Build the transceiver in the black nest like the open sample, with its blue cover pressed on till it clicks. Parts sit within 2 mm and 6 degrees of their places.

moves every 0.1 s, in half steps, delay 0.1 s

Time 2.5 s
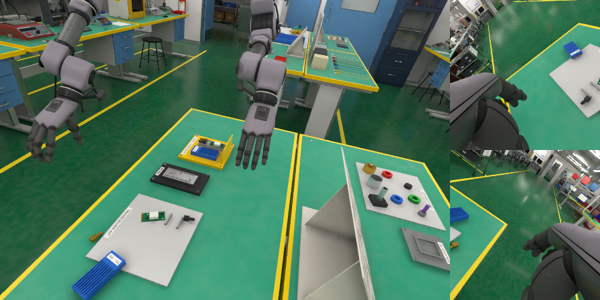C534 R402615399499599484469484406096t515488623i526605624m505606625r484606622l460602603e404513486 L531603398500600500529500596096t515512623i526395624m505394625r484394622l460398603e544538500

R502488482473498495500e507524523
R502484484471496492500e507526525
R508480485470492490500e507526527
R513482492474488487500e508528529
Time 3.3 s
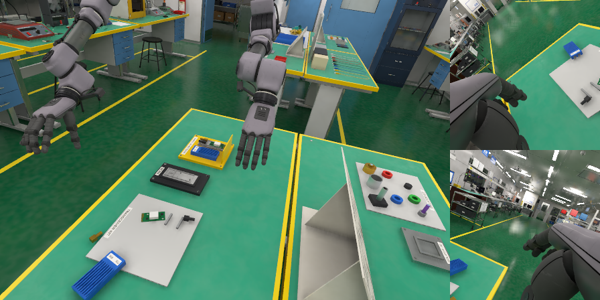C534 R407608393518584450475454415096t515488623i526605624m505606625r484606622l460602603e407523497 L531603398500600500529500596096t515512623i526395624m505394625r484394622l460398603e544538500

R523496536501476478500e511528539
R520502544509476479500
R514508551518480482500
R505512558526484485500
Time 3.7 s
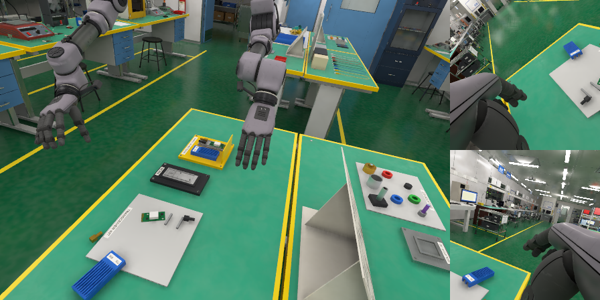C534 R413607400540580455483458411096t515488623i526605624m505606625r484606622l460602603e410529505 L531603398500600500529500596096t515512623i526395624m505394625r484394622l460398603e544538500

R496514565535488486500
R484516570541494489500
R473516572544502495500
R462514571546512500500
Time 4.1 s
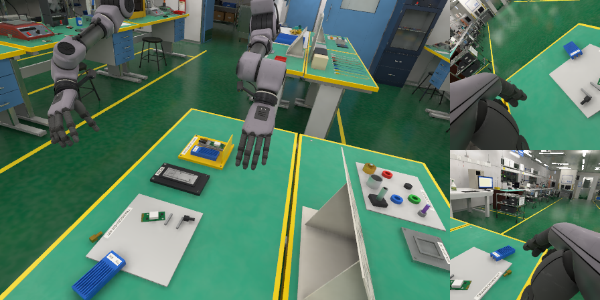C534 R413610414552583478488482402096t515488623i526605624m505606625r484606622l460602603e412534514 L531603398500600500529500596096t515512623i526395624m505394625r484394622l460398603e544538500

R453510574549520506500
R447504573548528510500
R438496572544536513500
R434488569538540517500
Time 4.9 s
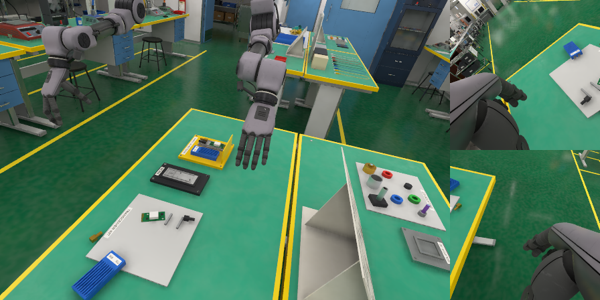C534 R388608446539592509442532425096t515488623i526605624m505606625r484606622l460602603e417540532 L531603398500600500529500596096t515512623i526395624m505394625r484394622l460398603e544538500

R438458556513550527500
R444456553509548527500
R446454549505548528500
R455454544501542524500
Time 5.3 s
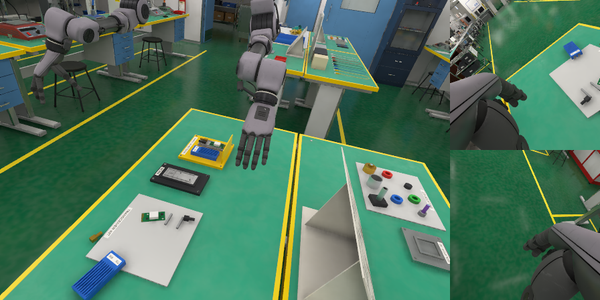C534 R374599458523597507413524456096t515488623i526605624m505606625r484606622l460602603e420541540 L531603398500600500529500596096t515512623i526395624m505394625r484394622l460398603e544538500

R460456539499538522500
R468462534498532520500
R473466527498526518500
R481472523498520514500
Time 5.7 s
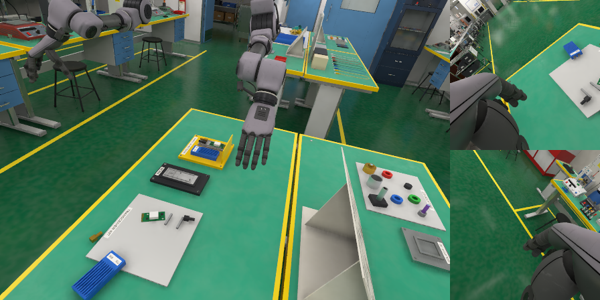C534 R365590467508600502402509484096t515488623i526605624m505606625r484606622l460602603e421542544 L531603398500600500529500596096t515512623i526395624m505394625r484394622l460398603e544538500

R486480516499516510500
R493488509499510506500
R497494504
hold
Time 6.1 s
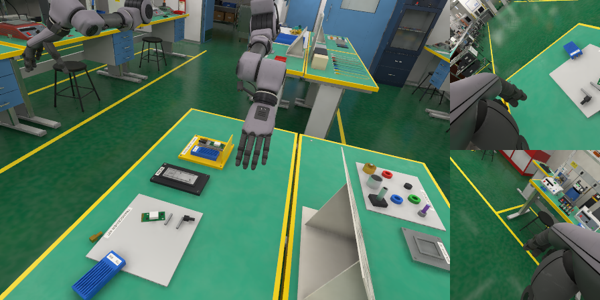C534 R361585471500600500400500496096t515488623i526605624m505606625r484606622l460602603e421542546 L531603398500600500529500596096t515512623i526395624m505394625r484394622l460398603e544538500

hold
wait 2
Rm500490500r500497501
Rm500466493r502477499l503488505
Rm500445471r505443480l509457503
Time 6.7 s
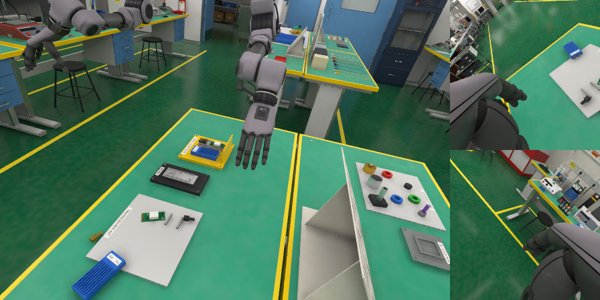C534 R361585471500600500400500496096t515488623i526605624m505604625r484606622l460602603e421542546 L531603398500600500529500596096t515512623i526395624m505394625r484394622l460398603e544538500

Ri500499500m500451457r504440455l513438480
Rm500473462r502462450l509452455
Rl503479456
Rm500497492
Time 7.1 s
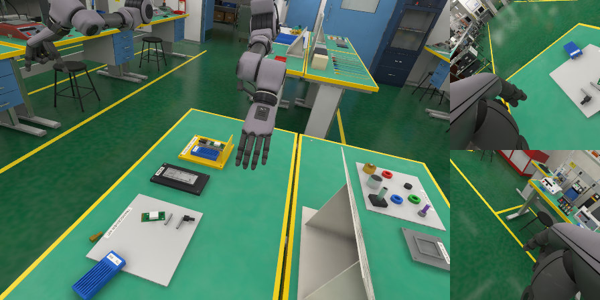C534 R361585471500600500400500496072t515488623i526604625m505545585r489541582l473539585e421542546 L531603398500600500529500596096t515512623i526395624m505394625r484394622l460398603e544538500

Rm500500494r500500494l500501492
Rt500502501i499494501 L500498498
R500504500t500505501i499490501 L500492496498500500500
R500508500t500509501i499488501 L499482490494502501500
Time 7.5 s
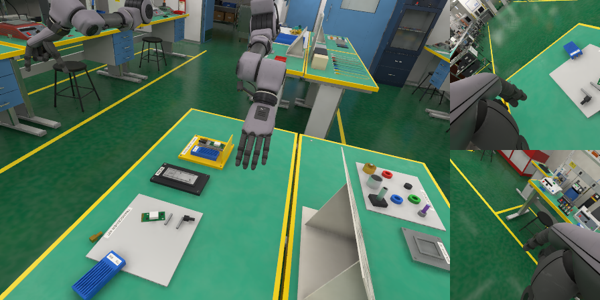C534 R361585471500600500400500496071t515488623i526604625m505543575r489540568l473538561e421542546 L531603398500600500529500596096t515512623i526395624m505394625r484394622l460398603e544538500

R500512500t500511501i499489500 L500466482492502499500
R500514500t500512501i499489500 L497452474488504499500
R500516498t500507499i499489500 L494440470484504500500
R500516500502500500500t500504498i499489500 L494434470484504500500
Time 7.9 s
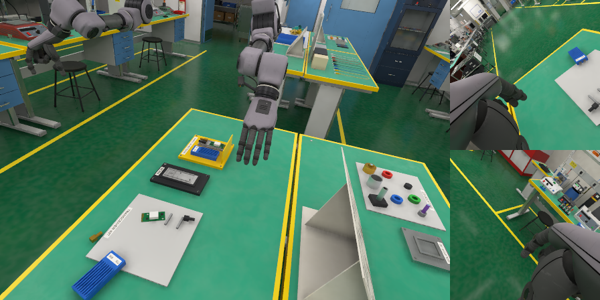C534 R361587471500600500400500496050t515501626i524588626m505544574r489540566l473538560e421542546 L531596394500600494530506595096t515512623i526395624m505394625r484394622l460398603e545538500

R500512500t500506499i499490500 L494430470484504500500
Rt500509500i499490500 L494430470482506500500
R500504500t500510500i499489500 L493436477484506500500
Rt500511500i499490500 L494450485488504501500
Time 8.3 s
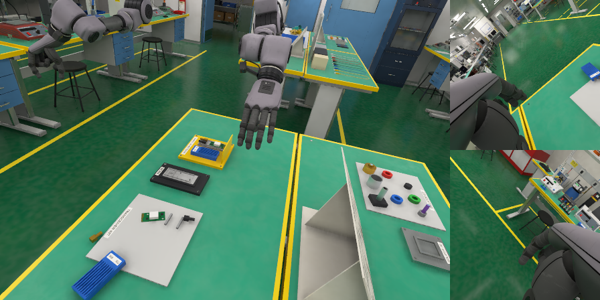C534 R361590471500600501400500496036t515508624i523574626m505544574r489540566l473538560e421542546 L529581388500598481534518593096t515512623i526395624m505394625r484394622l460398603e547537499

Rt500510500i500495500 L497462488490502501500
Rt500509500i500497500 L499478494494502501500
Rt500510500 L498492498
Rt500502500i500495499
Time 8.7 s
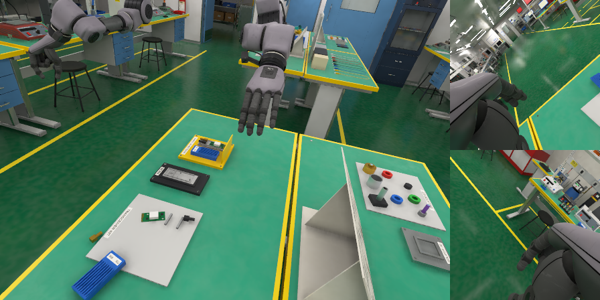C534 R361590471500600501400500496020t515519624i522566626m505544574r489540566l473538560e421542546 L529573385499597475535524590096t515512623i526395624m505394625r484394622l460398603e549536499

Ri500499500
Rt500501500
Ri500501500 B500500501
Rt500511498i499491497m500500499r500500498l500500498 B501500506
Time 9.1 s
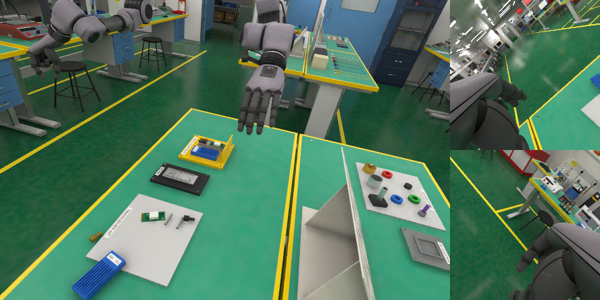C534 R361590471500600501400500496014t515524624i522563626m505544574r489540566l473538560e421542546 L528573385498597474536525590096t515512623i526395624m505394625r484394622l460398603e549536499

Rt500502500i500501500m500499500r500501500l500500499 B503501514
Rt500501500i500501500 B505501524
Rt500498501i501505502m500500501r500500501l500500501 B506501534
B508501543
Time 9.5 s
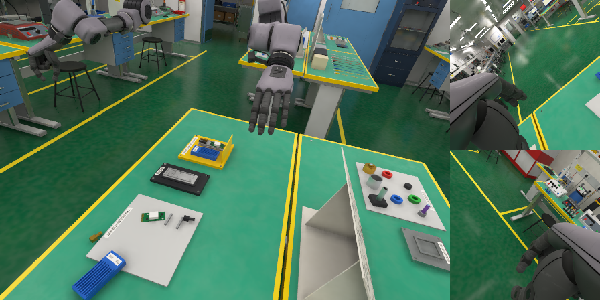C534 R365590464500600501400500491009t515529624i522562625m505543574r489541566l473538559e421542543 L536573386500597474531525592096t515512623i526395624m505394625r484394622l460398603e551536501

B510502551
B511503559
B512503565
B513503571
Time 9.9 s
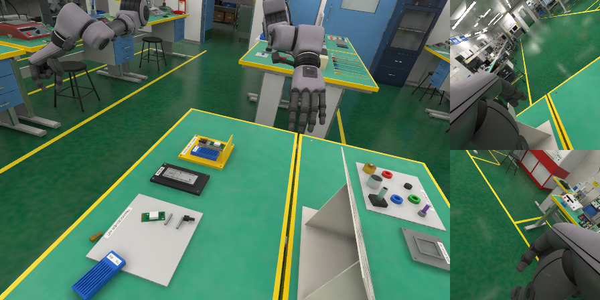C534 R378590444500600501403500476010t515528624i522564626m505544575r489540566l473538560e421542531 L559573394504597474516525595096t515512623i526395624m505394625r484394622l460398603e556536508

B514503576
B515504579
B515504582
B515504584
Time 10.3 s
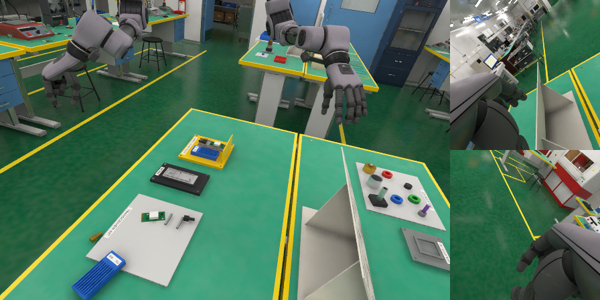C534 R403590419500600501411500455010t515528624i522564626m505544575r489540566l473538560e425542514 L591573410509597476495525597096t515512623i526395624m505394625r484394622l460398603e562536521

L500500500 B515504585
B516504584
B516504582
B515503578
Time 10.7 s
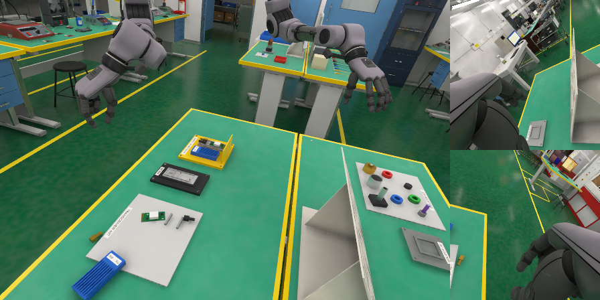C534 R436590398499600501425500434010t515528624i522564626m505544575r489540566l473538560e434542496 L620573436515597479471525592096t515512623i526395624m505394625r484394622l460398603e565536536

B513503574
B512503569
B512503565
B511502558
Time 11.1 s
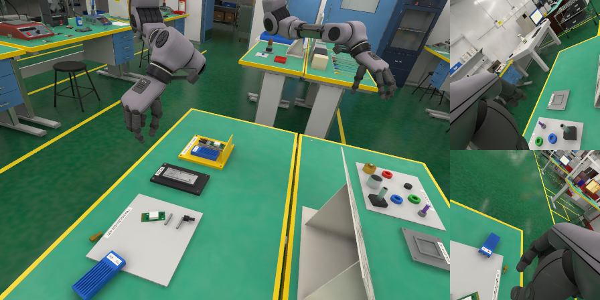C534 R468590387499600501441500419010t515528624i522564626m505544575r489540566l473538560e446542482 L640573464519597483452525584096t515512623i526395624m505394625r484394622l460398603e564536550

B509502550
B508502542
B506501534
B505501524
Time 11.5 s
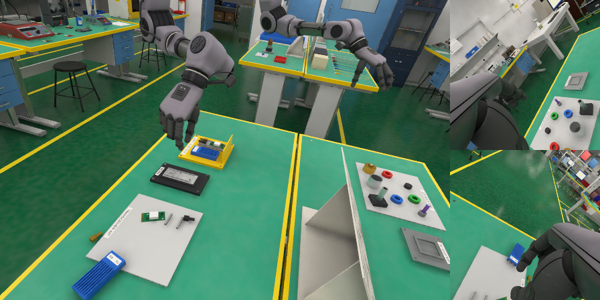C534 R490590384499600501453500412010t515528624i522564626m505544575r489540566l473538560e455542474 L649573485521597485440525576096t515512623i526395624m505394625r484394622l460398603e562536560

B503501515
hold
hold
hold
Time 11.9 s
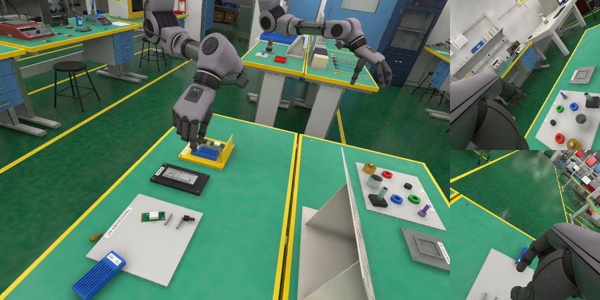C534 R496590384499600501456500410010t515528624i522564626m505544575r489540566l473538560e458542472 L651573490522597486438525574096t515512623i526395624m505394625r484394622l460398603e561536563

hold
hold
R500502500 L500502500
R500510500e500510500 L500510500e500510500
R500520500e500522500 L500520500e500522500
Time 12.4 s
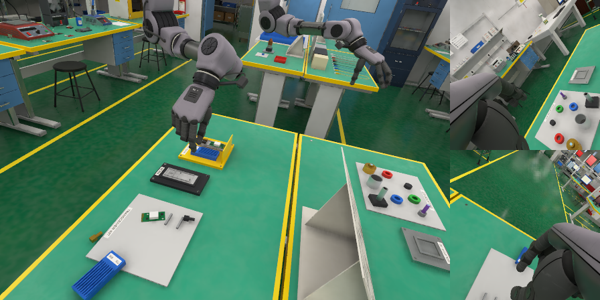C534 R496590384500600501456500410010t515528624i522564626m505544575r489540566l473538560e458542472 L651573490522597486438525574096t515512623i526395624m505394625r484394622l460398603e561536563

R500530500e500532500 L500532500e500532500
R500540500e500538500 L500540500e500538500
R500548500e500542500 L500548500e498542500
R500554500e500544500 L500554500e498544498
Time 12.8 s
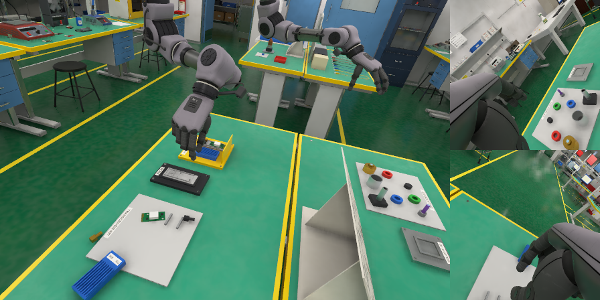C534 R496598384500600501456500410010t515528624i522564626m505544575r489540566l473538560e458548472 L651581490522597486438525574096t515512623i526395624m505394625r484394622l460398603e561542562

R500546500e500542500 L500546500e500542500
R500544500e500542500 L500544500e500542500
R500540500e500542500 L500540500e500542502
R500542500e500542500 L500542500e500542500
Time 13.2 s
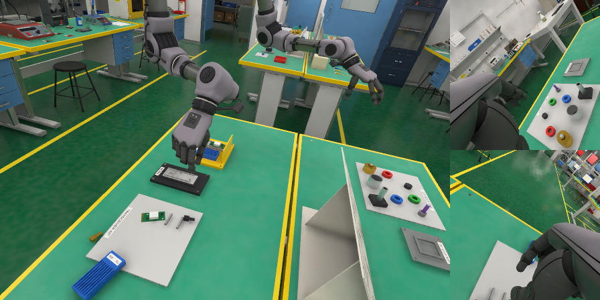C534 R496608384500600501456500410010t515528624i522564626m505544575r489540566l473538560e458557472 L651591490522597486438525574096t515512623i526395624m505394625r484394622l460398603e560551562

R500542500e500542500 L500542500e500542500
R500542500e500542500 L500540500e500542500
R500542500e500542500 L500542500e500542502
R500540500e500542500 L500540500e500542502
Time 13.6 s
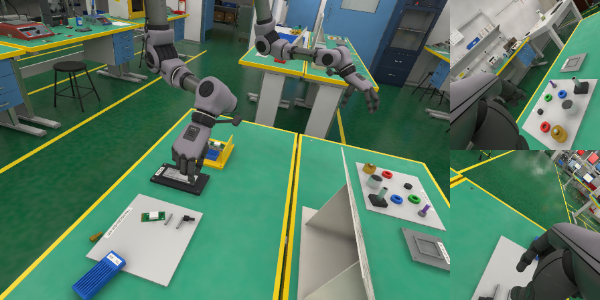C534 R496617384500600501456500410010t515528624i522564626m505544575r489540566l473538560e458566472 L651599490522597486438525574096t515512623i526395624m505394625r484394622l460398603e560560562

R500542500e500544500 L500544500e500542500
R500544500e500542500 L500544500e500542500
R500542500e500542500 L500542500e500542500
R500540500e500542500 L500540500e500542502
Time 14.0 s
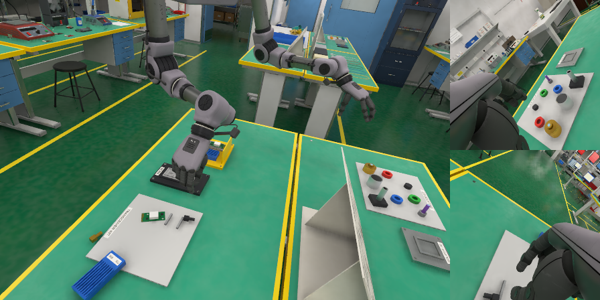C534 R496626384500600501456500410010t515528624i522564626m505544575r489540566l473538560e458575472 L651609490522597486438524574096t515512623i526395624m505394625r484394622l460398603e560569562

R500540500e500542500 L500540500e500542502
R500542500e500542500 L500542500e500542502
R500540500e500542500 L500540500e500542500
R500544500e500542500 L500544500e500542500
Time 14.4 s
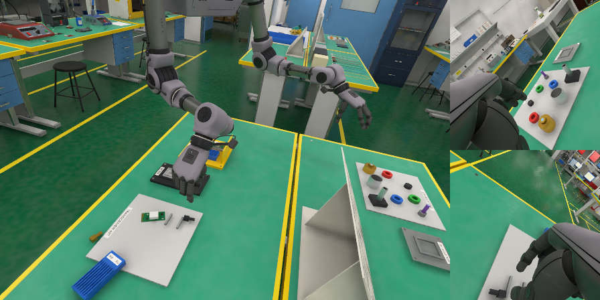C534 R496635384500600501456500410010t515528624i522564626m505544575r489540566l473538560e458584472 L651617490522597486438525574096t515512623i526395624m505394625r484394622l460398603e560578562

R500540500e500542500 L500540500e500542500
R500542500e500542500 L500542500e500542500
R500538500e500542500 L500538500e500542502
R500532500e500542500 L500532500e502542504
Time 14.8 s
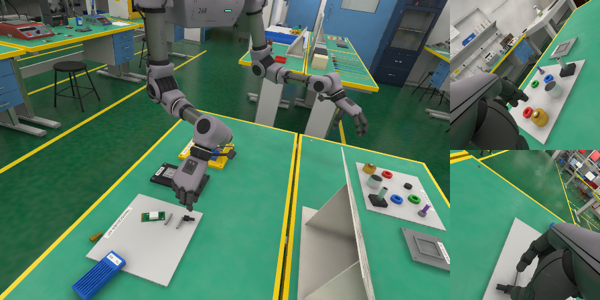C534 R496644384499600501456500410010t515528624i522564626m505544575r489540566l473538560e458593472 L651626490522597486438525574096t515512623i526395624m505394625r484394622l460398603e560587562

R500522500e500534500 L500522500e502532504
R500512500e500516500 L500510500e502516502
hold
L500502500
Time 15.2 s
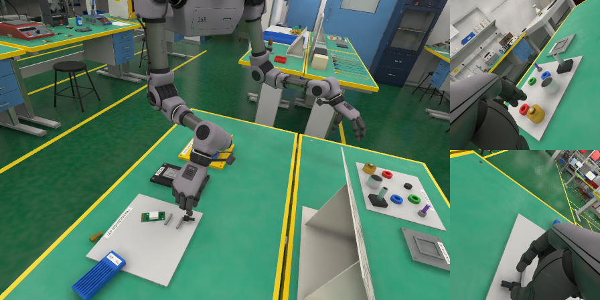C534 R496647384500600501456500410010t515528624i522564626m505544575r489540566l473538560e458599472 L651630490522597486438525574096t515512623i526395624m505394625r484394622l460398603e561594563

hold
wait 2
R496502500
R492504499500502500500
R484508498500504500500
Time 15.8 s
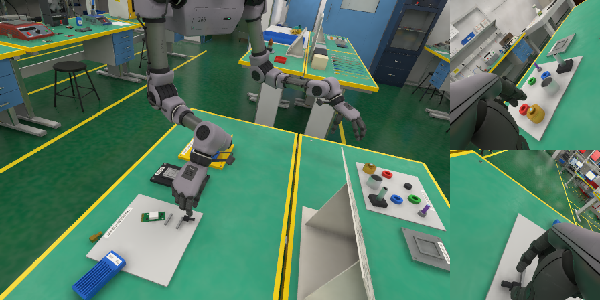C534 R495648384500600501456500410010t515528624i522564626m505544575r489540566l473538560e458599472 L651630490522597486438525574096t515512623i526395624m505394625r484394622l460398603e561594563

R480510498500504500500
R484512500
R490512499498502498500
R496510499
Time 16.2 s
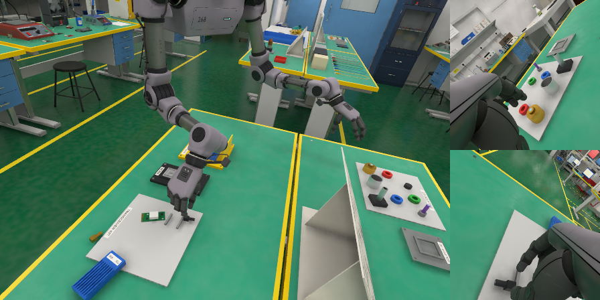C534 R492649384500600501454500411010t515528624i522564626m505544575r489540566l473538560e455599472 L651630490522597486438524574096t515512623i526395624m505394625r484394622l460398603e561594563

hold
R500502500
R500502500
hold
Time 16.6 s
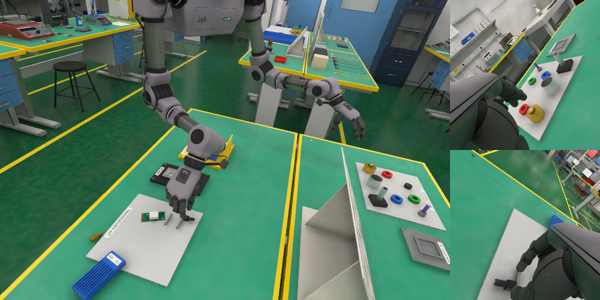C534 R491651383500600500454500411010t515528624i522564626m505544575r489540566l473538560e454599472 L651630490522597486438525574096t515512623i526395624m505394625r484394622l460398603e561594563

hold
hold
R500510500
R500518502
R500522502
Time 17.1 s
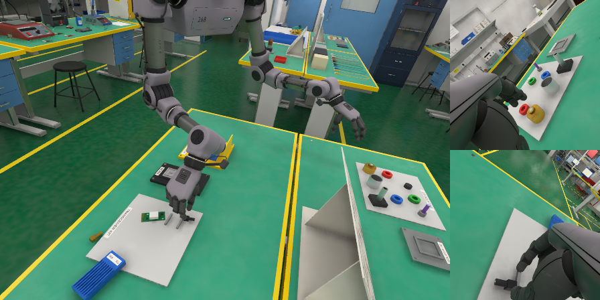C534 R491651383500600500454500411010t515528624i522564626m505544575r489540566l473538560e454599472 L651630490522597486438525574096t515512623i526395624m505394625r484394622l460398603e561594563

R500522502
R500518500
R500510500
R500504500
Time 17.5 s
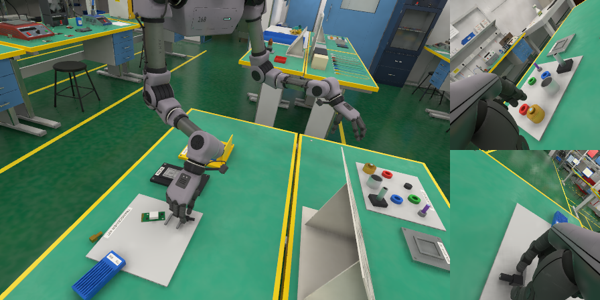C534 R491656384500600500454500411010t515528624i522564626m505544575r489540566l473538560e455599472 L651630490522597486438525574096t515512623i526395624m505394625r484394622l460398603e561594563

R500502500
hold
hold
Rt500502500i500497500
Rt500506500i500494500
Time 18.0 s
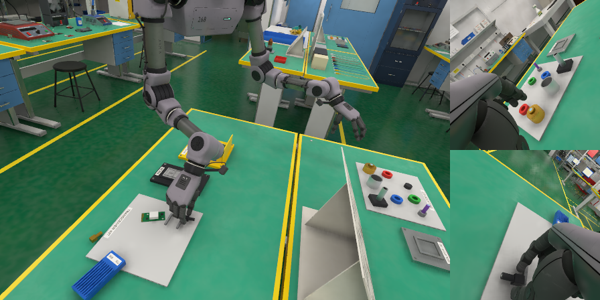C534 R491657384500600500454500411010t515528624i522564626m505544575r489540566l473538560e455599472 L651630490522597486438525574096t515512623i526395624m505394625r484394622l460398603e561594563

Ri500493500
Rt500505500i500493500
Rt500505500i499493499
Rt500503499i500495498
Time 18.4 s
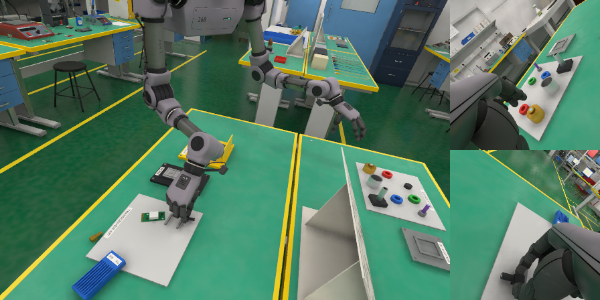C534 R491657384500600500454500411002t515533625i521558626m505544575r489540566l473538560e455599472 L651630490522597486438525574096t515512623i526395624m505394625r484394622l460398603e561594563

Rt501508497i499492496m500500498r500500498l500500499
Rt502513495i499488494m500500497r500500497l500500497
Ri499488495m500500497r500500497
Rm500500497r500500497
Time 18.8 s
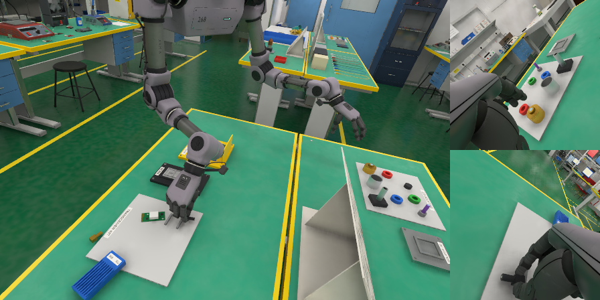C534 R491657384500600500454500411000t514534624i521556625m505544573r489540565l473538558e455599472 L651630490522597486438525574096t515512623i526395624m505394625r484394622l460398603e561594563

Ri499488495m500500497r500500497l500500498
R500496500i499487495m500500497r500500497l500500498
R498490500m500500497r500500497l500500498
R498480502500496500500m500500497r500501497l500500498
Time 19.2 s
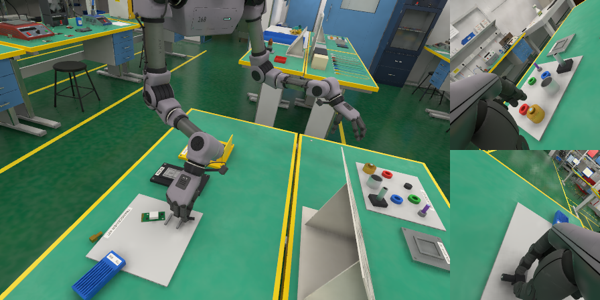C534 R491657384500600500454500411000t514535624i521556625m505544570r489540561l473538556e455599472 L651630490522597486438525574096t515512623i526395624m505394625r484394622l460398603e561594563

R497472506500488500500
R494468515500470500500m500500497r500501498l500501498
R489472526500452502500
R484482536500436502500
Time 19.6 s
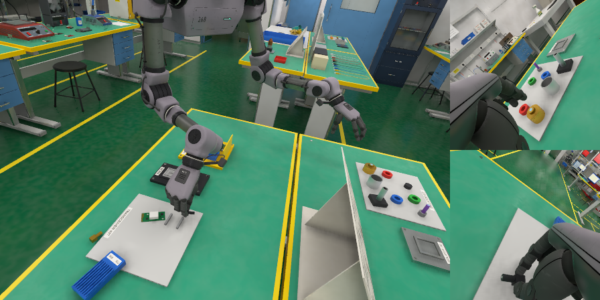C534 R491652385500600500459500409000t514535624i521556625m505544566r488541558l473538554e451599475 L651630490522597486438525574096t515512623i526395624m505394625r484394622l460398603e561594563

R481490543500424500500t503512496m500501498r500501499l500501499
R481496545502420498500
R481498545502418498500
R481500543500418498500r500501499l500501499
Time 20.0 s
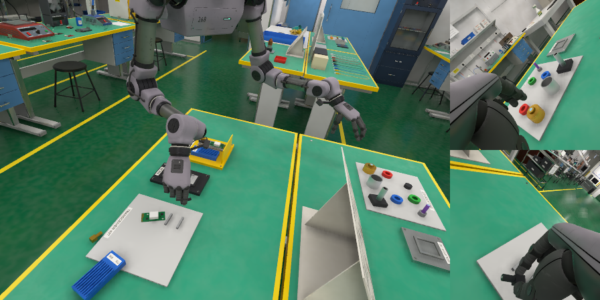C534 R487648394499600500515500401000t514535624i521556625m505545563r488542556l472539552e435597483 L651630490522597486438524574096t515512623i526395624m505394625r484394622l460398603e561594563

R481500543500418498500
R479500545502416498500
R481500545502418500500
R481502545502418500500
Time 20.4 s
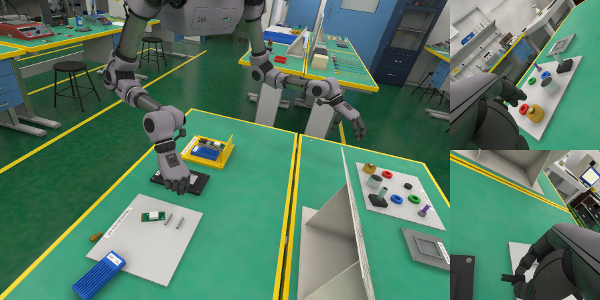C534 R484648403500600499568500427000t514535624i521556625m505545563r488543556l472540551e414589481 L651630490522597486438524574096t515512623i526395624m505394625r484394622l460398603e561594563

R481502545502416498500
R479500545504416498500
R479500545504416500500
R481500543502418500500
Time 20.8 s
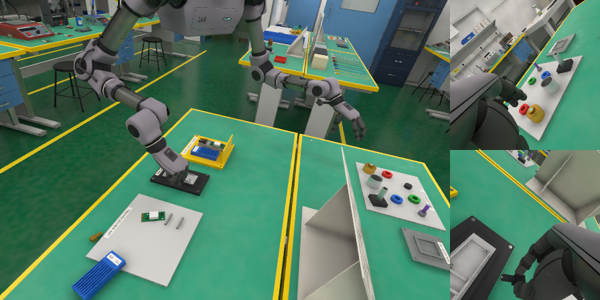C534 R480648413500600499598500478000t514535624i521556625m505545563r488543555l472540551e398580469 L651630490522597486438524574096t515512623i526395624m505394625r484394622l460398603e561594563

R481500545502416500500
R481500545504416500500
R481500543504420501500
R483502540502424502500
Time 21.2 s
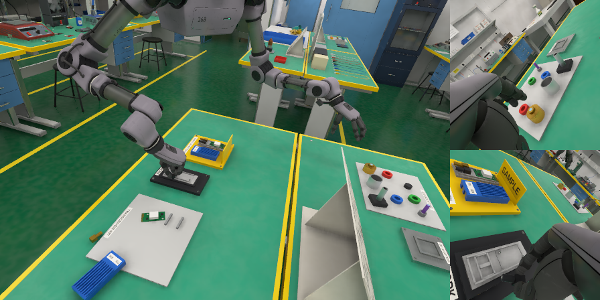C534 R476648422500600499592500538000t514535624i521556625m505545563r488543555l472540551e394575459 L651630490522597486438524574096t515512623i526395624m505394625r484394622l460398603e561594563

R485504538502430502500t504512497
R489506528504448501500
R492506517502466502500
R495506507502484502500
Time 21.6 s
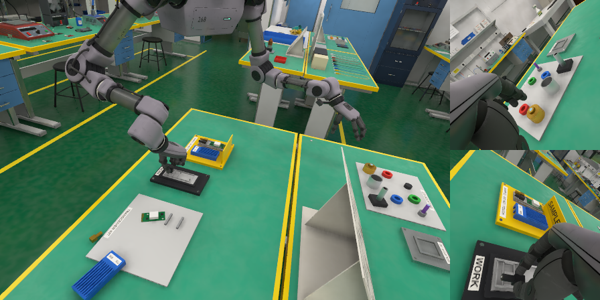C534 R473649430501600499564500577000t515535624i521556625m505545563r488543555l472540551e400580459 L651630490522597487438525574096t515512623i526395624m505394625r484394622l460398603e561594563

hold
hold
hold
R500500500500500500500
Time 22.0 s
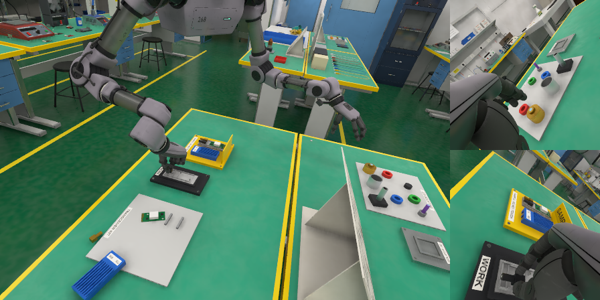C534 R472650431500600500559500581000t515535624i521556625m505545563r488543555l472540551e402582460 L651630490522597486438525574096t515512623i526395624m505394625r484394622l460398603e561594563

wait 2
R502504500500502500500
R502508502500504500500
R502510502500504500500
R502512502500504500500
